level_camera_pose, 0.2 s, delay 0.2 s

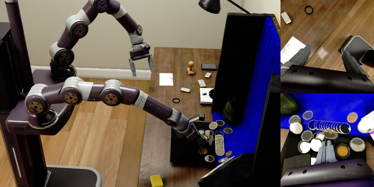R 272 1236 1354, 66 74 15, 22 0 -98, 4. L 4 1172 1834, 19 90 -39, -91 1 -41, 94. Camera 1285, -1 58 81, 100 1 0
R568809588566574515522500402004 L501793709519590461409501459094

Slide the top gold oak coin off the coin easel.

R567808589565575513521499402036
